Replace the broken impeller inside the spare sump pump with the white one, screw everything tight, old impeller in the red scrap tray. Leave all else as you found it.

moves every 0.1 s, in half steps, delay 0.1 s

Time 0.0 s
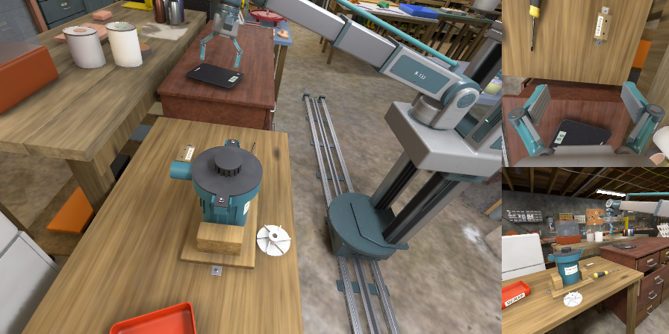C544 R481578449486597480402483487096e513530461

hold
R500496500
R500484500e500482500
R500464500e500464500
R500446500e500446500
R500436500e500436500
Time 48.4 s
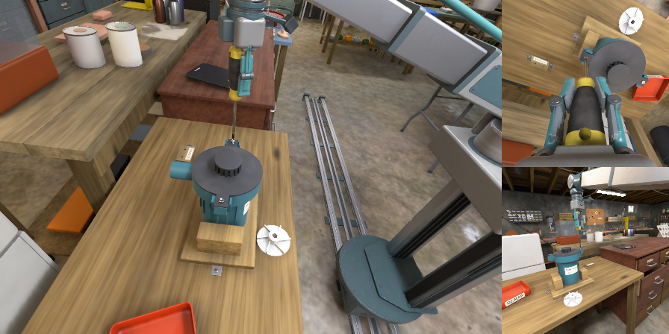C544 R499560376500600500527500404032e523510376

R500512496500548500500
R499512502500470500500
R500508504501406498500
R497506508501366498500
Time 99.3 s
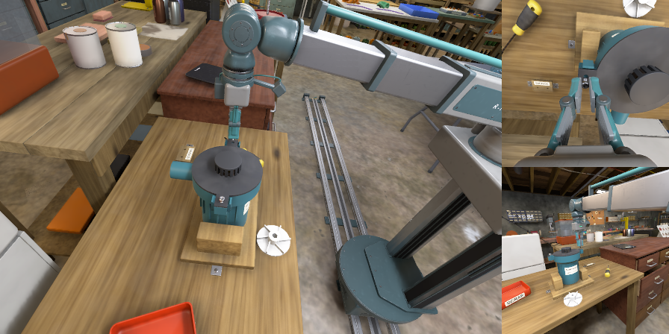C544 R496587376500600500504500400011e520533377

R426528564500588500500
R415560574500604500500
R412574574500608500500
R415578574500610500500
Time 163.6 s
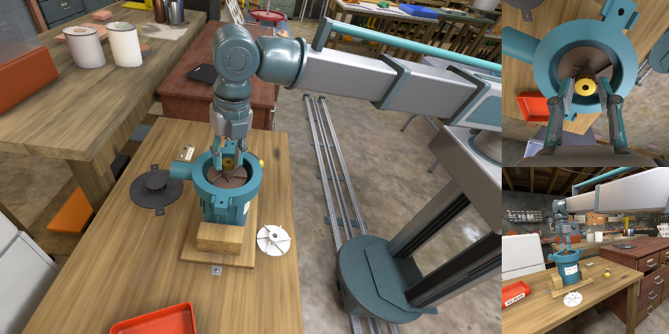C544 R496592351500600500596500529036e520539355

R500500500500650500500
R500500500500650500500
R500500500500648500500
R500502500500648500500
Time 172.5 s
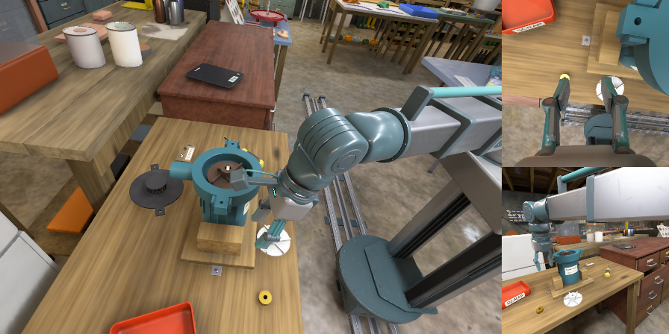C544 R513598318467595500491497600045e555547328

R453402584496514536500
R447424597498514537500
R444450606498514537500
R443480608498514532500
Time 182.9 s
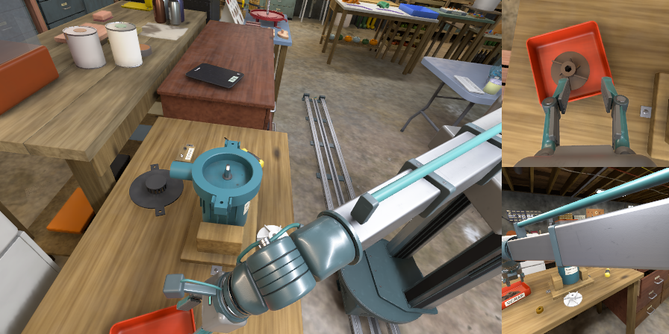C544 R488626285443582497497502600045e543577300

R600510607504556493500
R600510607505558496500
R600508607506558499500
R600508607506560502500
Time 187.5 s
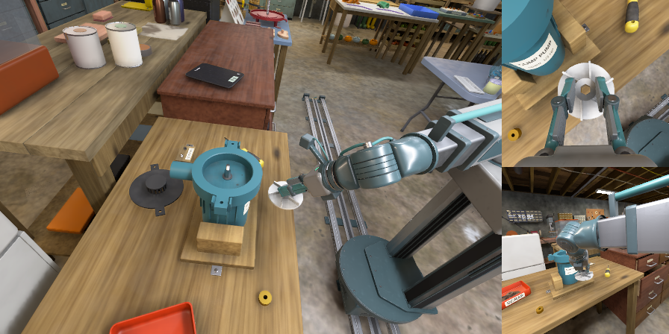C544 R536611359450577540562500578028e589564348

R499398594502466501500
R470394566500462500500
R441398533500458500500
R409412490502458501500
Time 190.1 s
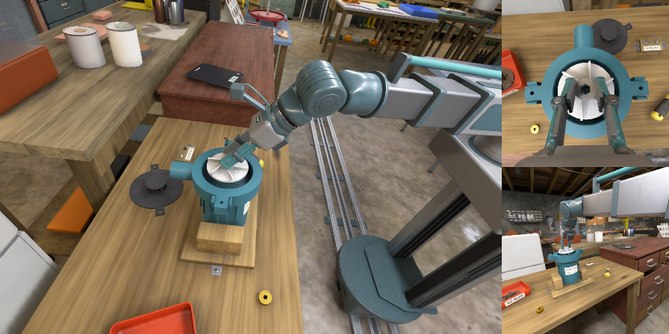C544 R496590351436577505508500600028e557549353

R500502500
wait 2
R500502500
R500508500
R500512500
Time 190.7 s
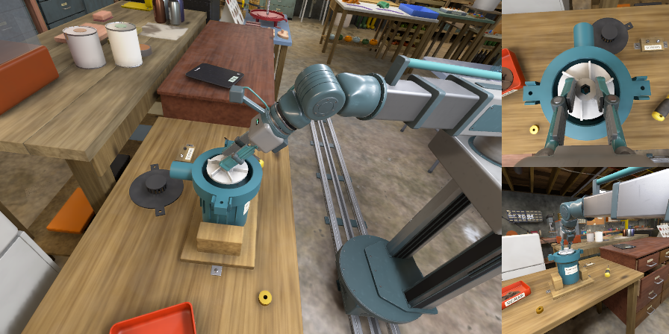C544 R496590351436577505508500600028e557549353

R500514500
R500514500
R500514500
R500514500
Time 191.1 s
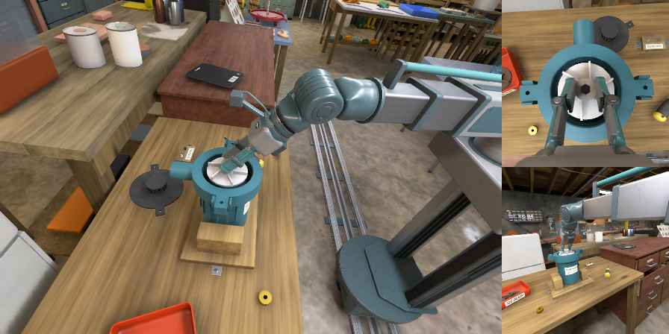C544 R496593351436577505508500600028e557551353

R500514500
R500516500
R500516500
R500516500
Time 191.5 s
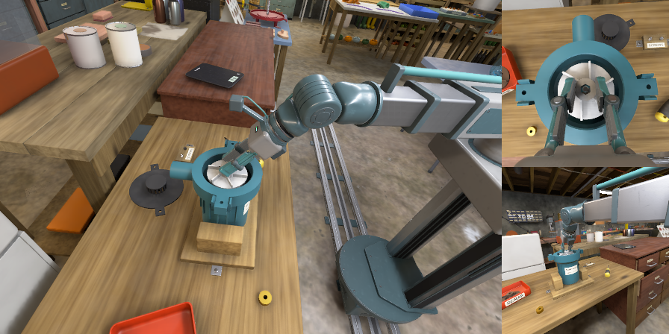C544 R496595351436577505508500600028e557553353

R500516500
R500516500
R500520500
R500526500
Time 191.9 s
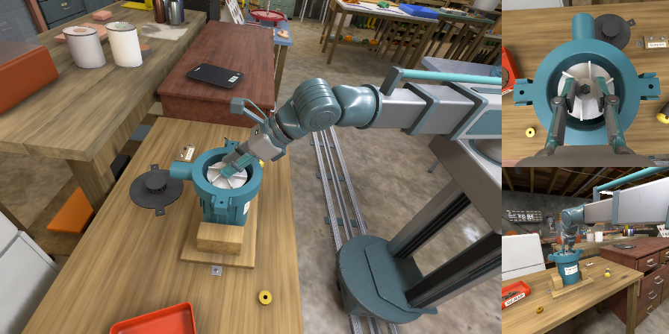C544 R496596351435576505507500600028e557554353

hold
R498528499
R498502499499500497500
hold
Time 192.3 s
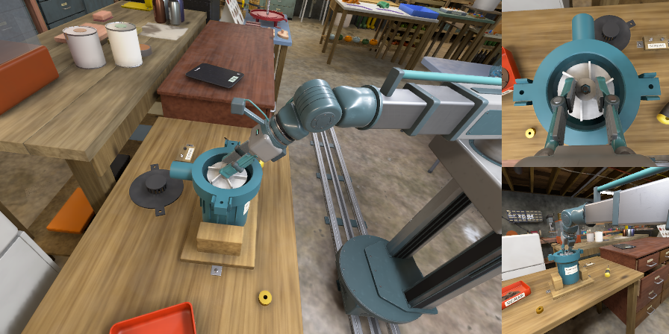C544 R496596351435575505507500600028e557555353

hold
hold
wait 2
R500500500500500500500
hold
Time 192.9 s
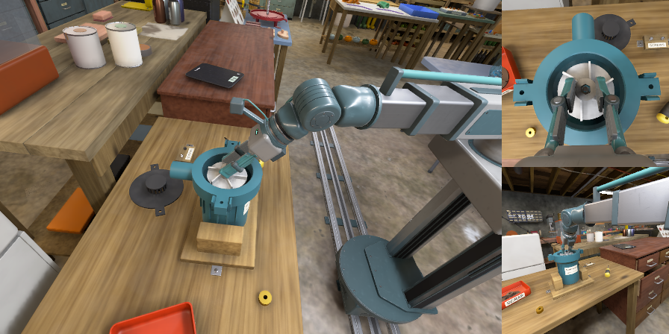C544 R496596351435576505507500600028e557554353

hold
hold
R500500500500500500517
hold
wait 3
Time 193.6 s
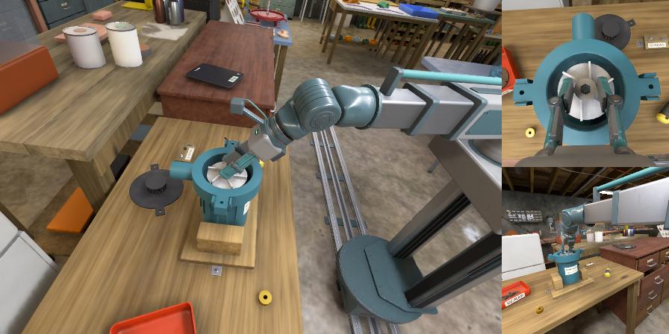C544 R496596351435576505507500600045e557554353

hold
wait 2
R500486500499500497500
R501466498
R505438489500500496500
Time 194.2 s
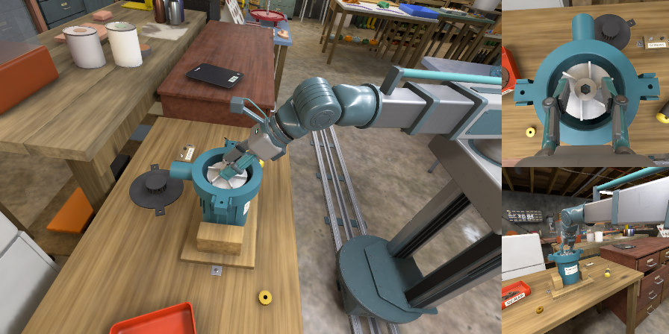C544 R496594351436577505507500600045e557552353

R513420475502498494500
R529430443501494487500
R545456410502490478500
R557496389502486471500
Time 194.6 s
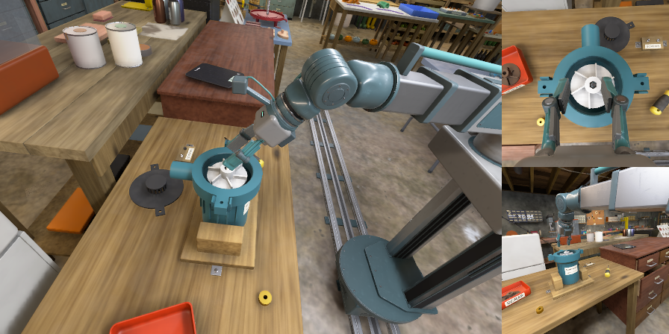C544 R500583343441581504505499600045e558540347

R558526383503486466500
R556560394503486466500
R551584405501486465500
R546604418501484465500
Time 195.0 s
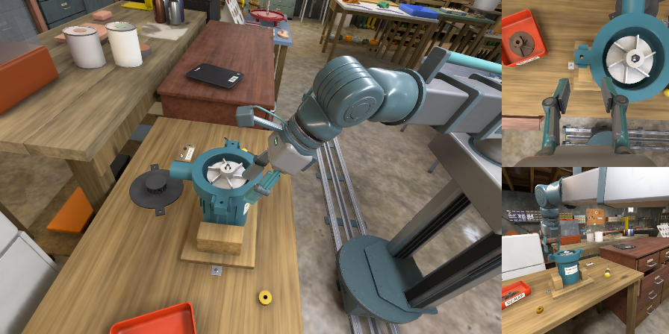C544 R510590324458591501496497600045e557542332

R539612428503484466500
R534620436503486466500
R533622441502486468500
R531624444502488468500
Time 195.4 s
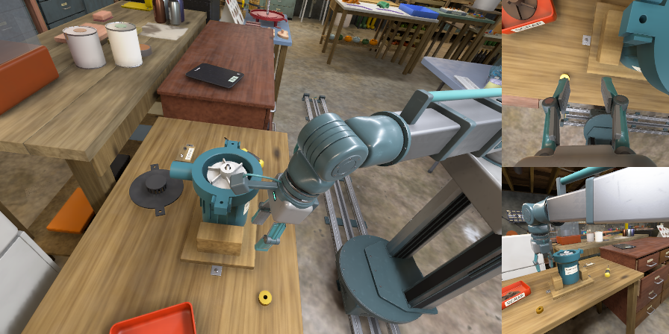C544 R516610312476597500487497599045e552556323

R531622444501486469500
R529616447502488471500
R525606454502488475500
R520582465501492479500
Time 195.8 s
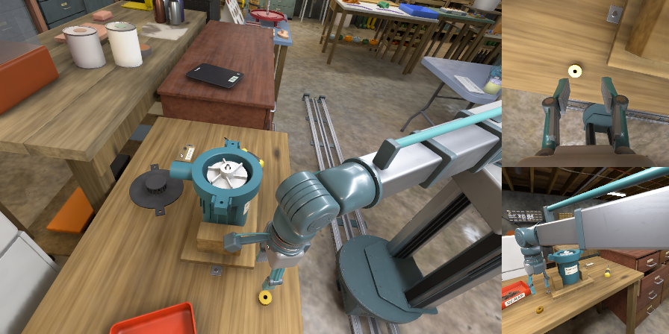C544 R521630303493600500479499598045e547572315

R516560475501494484500
R509532487
hold
hold
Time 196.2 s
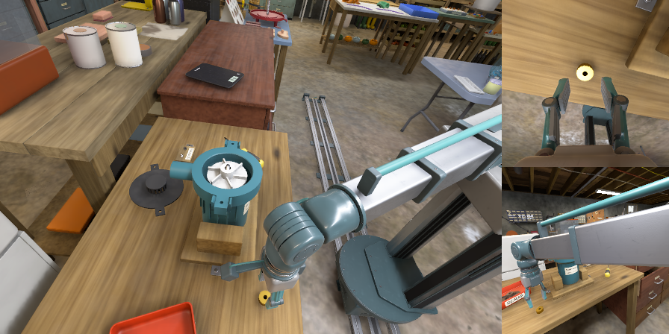C544 R523638300500600500477500597045e545578311

hold
R500512500
R500526500
R500542500
R500550500
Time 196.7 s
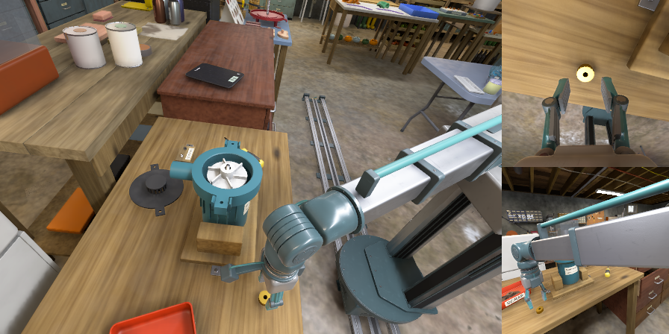C544 R523641300500600500477500597045e545581311

R500548500
R500538500
R500522500
hold
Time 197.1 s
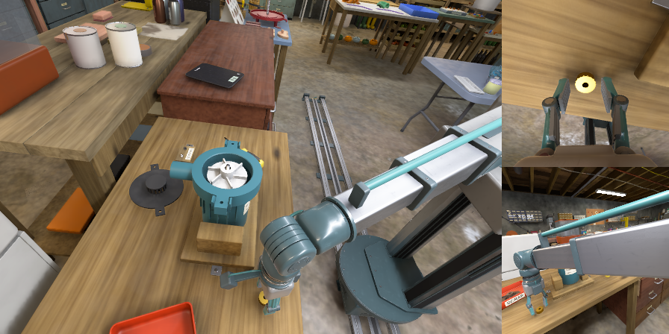C544 R523648300500600500477500597045e545587311

hold
hold
R500500500500500500460
R500500500500500500460
R500500500500500500460
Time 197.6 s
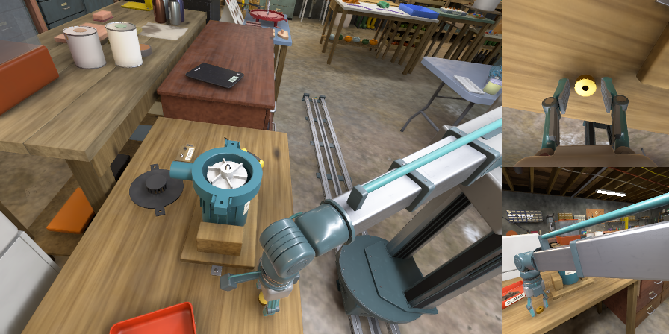C544 R523649300500600500477500597045e545588311

R500500500500500500460
R500500500500500500467
hold
hold
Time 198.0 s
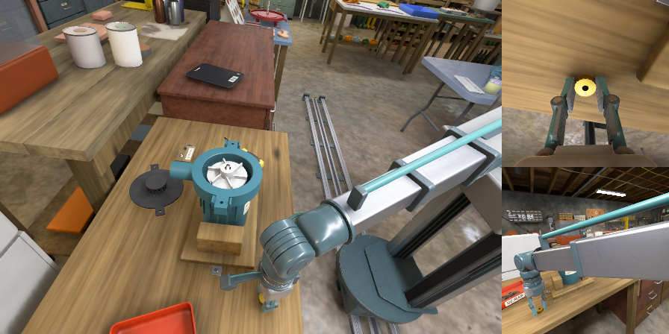C544 R523649300500600500477500597029e545588311

hold
hold
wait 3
R500482500
R500458500
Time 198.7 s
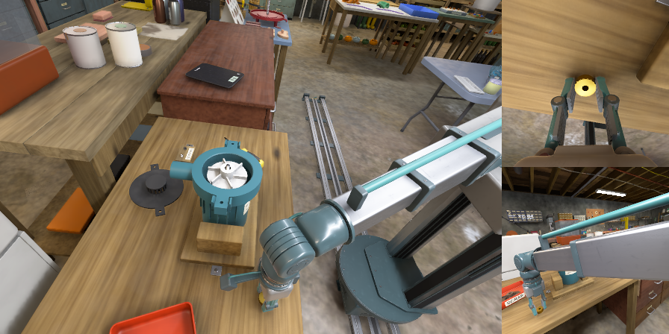C544 R523649300500600500477500597028e545587311

R498422503
R496394510500502500500
R487374525500506500500
R479368541500510500500
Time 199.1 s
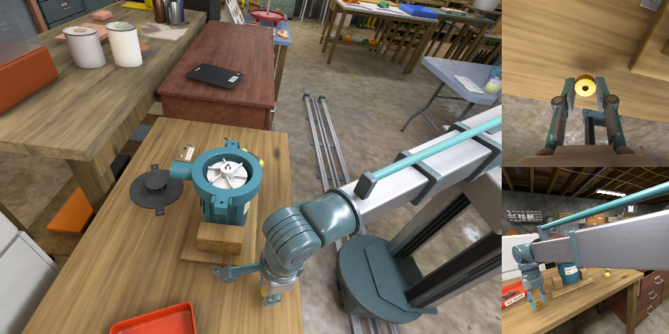C544 R523635301500600500477500597028e545574313

R471366553500512500500
R468366558500512500500
R466368561500514500500
R465370563500514500500
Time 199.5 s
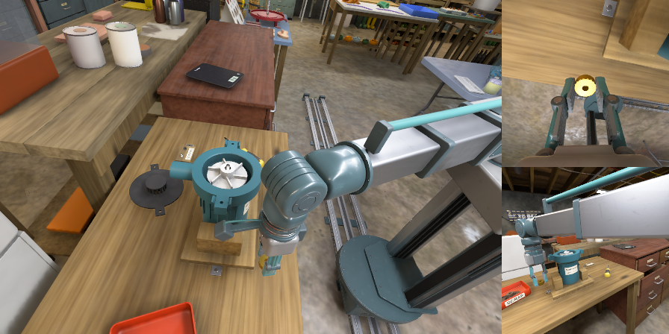C544 R518612310500600499484501599028e540554321

R463374569500516500500
R459378576500516500500
R454390587503516499500
R446408599503516499500
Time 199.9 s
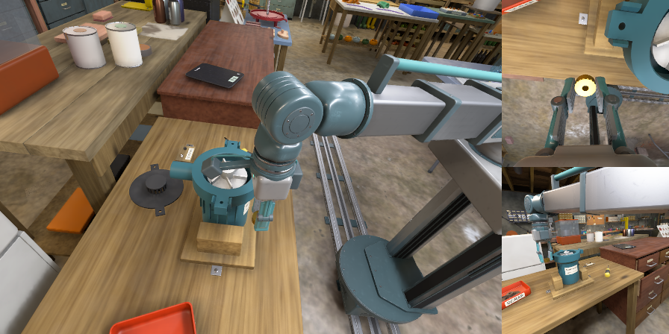C544 R512591322500600499493501600028e534536332

R439442610501516498500
R435474620500516500500
R439508613500514500500
R447528597502510501500
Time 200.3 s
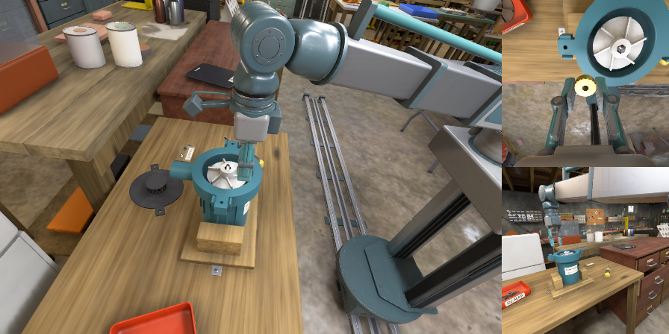C544 R501581341500600500503500600028e524529348

R466542561502506501500
R482544531
R495532508
hold
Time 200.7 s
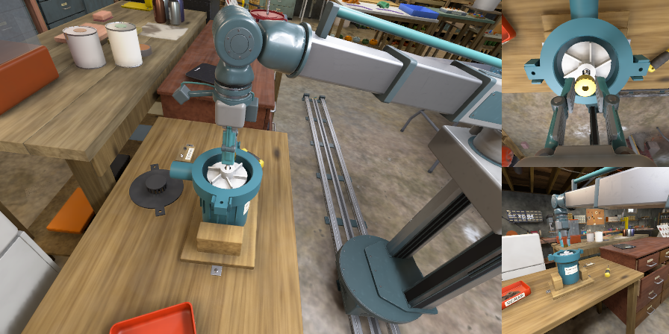C544 R496588351500600500506500600028e520535355

hold
hold
hold
R501502498
R501506498
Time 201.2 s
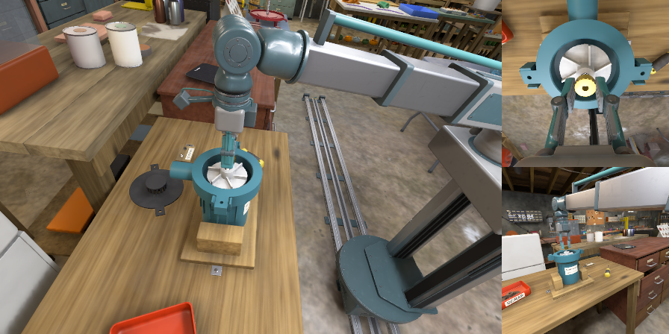C544 R496589351500600500506500600028e520536355

R503512499
R502514501
R502514501
R500514500
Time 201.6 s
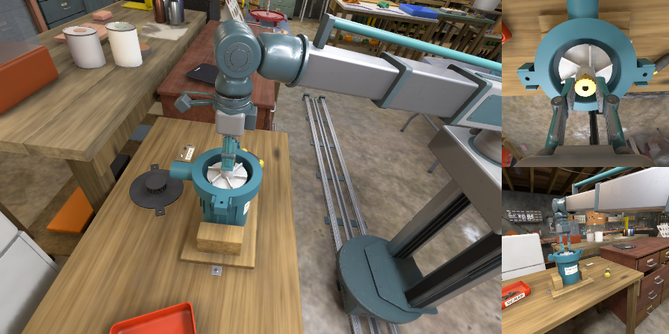C544 R496591351500600500506500600028e521538355

R500514500
R500514500
R500496500
hold
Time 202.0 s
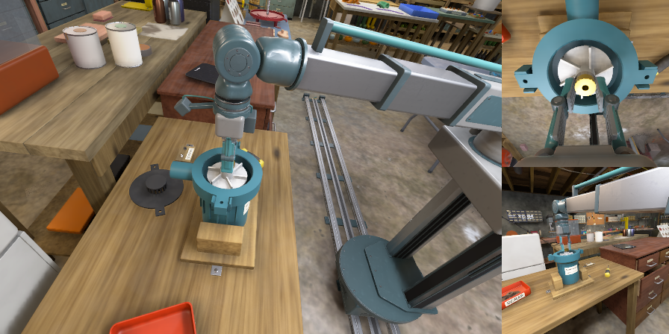C544 R496593351500600500506500600028e520539355

hold
hold
hold
hold
R501498498500550500500
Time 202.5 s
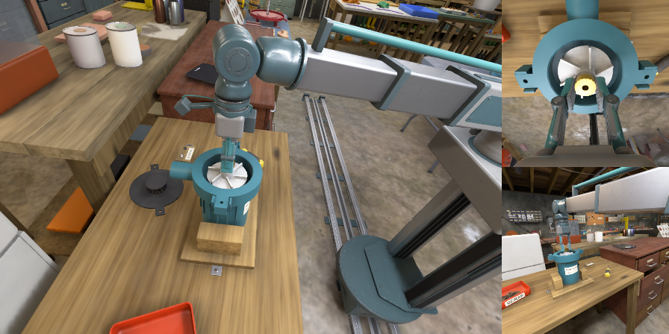C544 R496592351500600500506500600028e520539355

R500502500500600500500
R500502500500640500500
R500500500500650500500
R500500500500652500500
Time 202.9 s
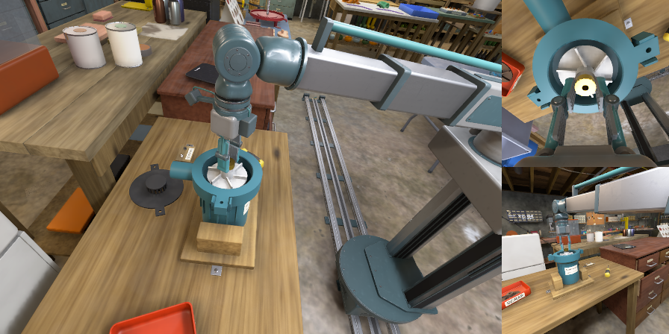C544 R496592351500600500567500575028e520539355

R500500500500652500500
R500500500500652500500
R500500500500652500500
R500500500500652500500
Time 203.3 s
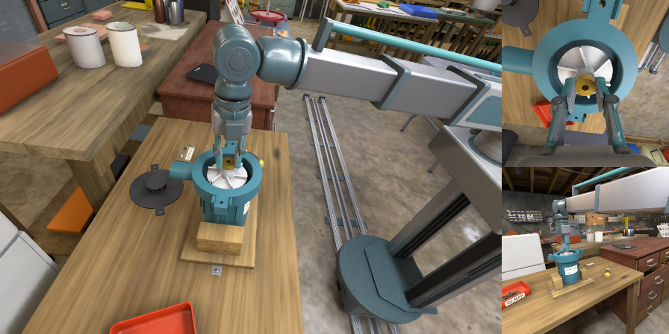C544 R496592351500600500600500495028e520539355

R500500500500654500500
R503500499500654500500
R503500499500648500500
R503500499500620500500
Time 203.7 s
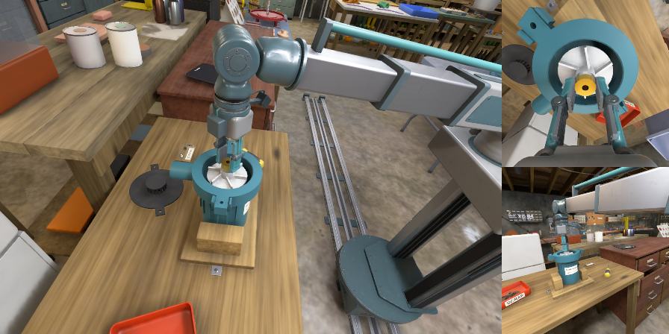C544 R496593351500600500559500419028e520539355

R503500499500588500500
R503500499500564500500
R503500499500554500500
R503500499500552500500
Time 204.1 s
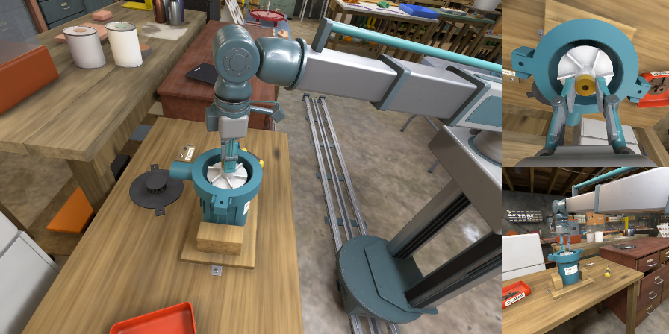C544 R496593351500600500517500401028e520539355

R503500499500556500500
R503500499500584500500
R503500499500616500500
R503500499500640500500
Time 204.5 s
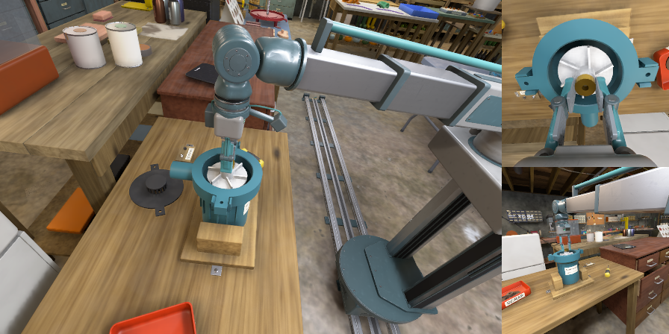C544 R496593351500600500471500404028e520539355

R503500499500644500500
R503500499500618500500
R503500499500588500500
R503500499500564500500
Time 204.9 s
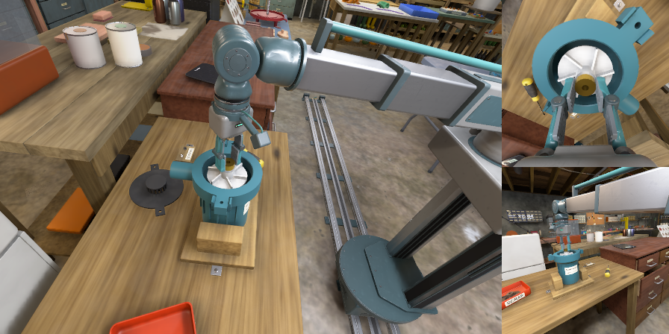C544 R496593351500600500418500443028e520539355

R501500498500554500500
R501500498500550500500
R501500498500556500500
R501500498500584500500
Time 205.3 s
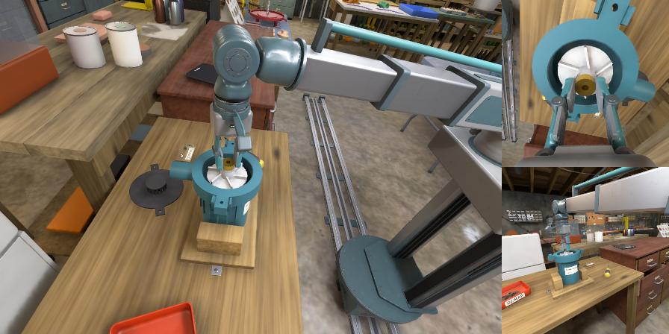C544 R496593351500600500403500476028e520539355

R501500498500610500500
R501500498500606500500
R501500498500584500500
R501500498500564500500
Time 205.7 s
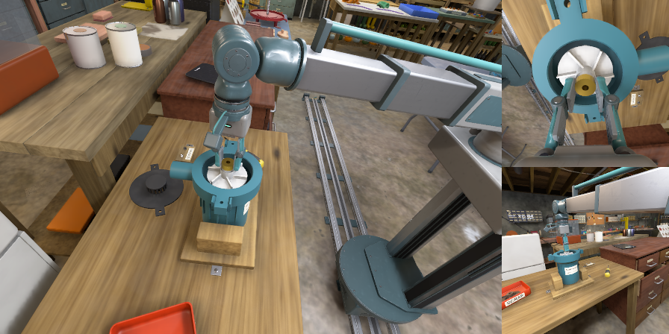C544 R496593351500600500406500533028e520539355

R501500498500554500500
R501500498500552500500
R501500498500556500500
R501500498500584500500
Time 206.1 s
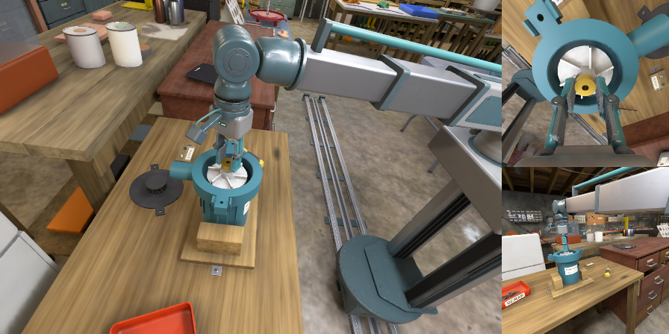C544 R496593351500600500419500558028e520539355

R501500498500608500500
R501500498500590500500
R501500498500552500500
hold
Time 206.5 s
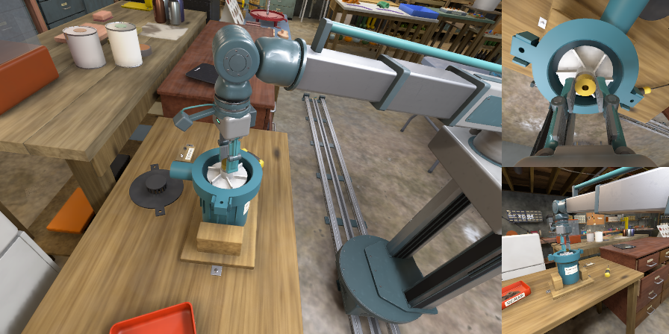C544 R496593351500600500458500591028e520539355

hold
hold
hold
R501500498500500500510
R501500498500500500508
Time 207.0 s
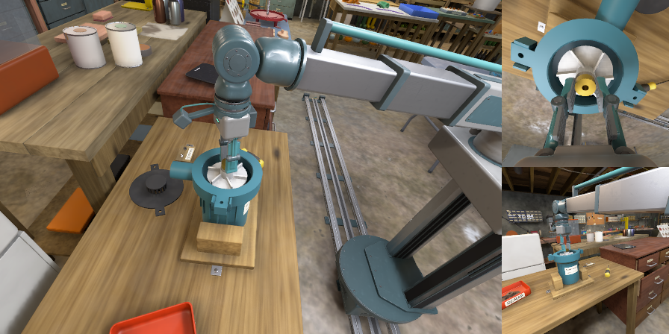C544 R496593351500600500462500593028e520539355

hold
hold
hold
hold
R500500500500472500500
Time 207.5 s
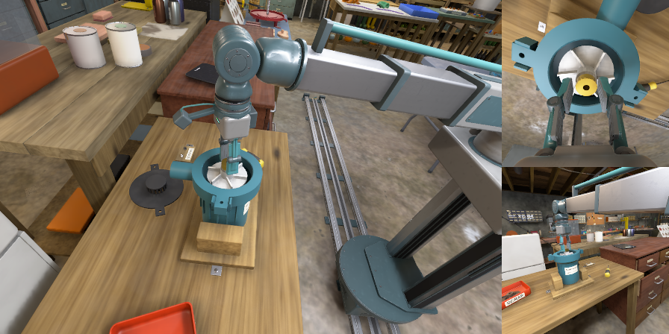C544 R496593351500600500462500593036e520539355

R500500500500424500500
R500500500500380500500
R500498500500356500500
R500498500500350500500
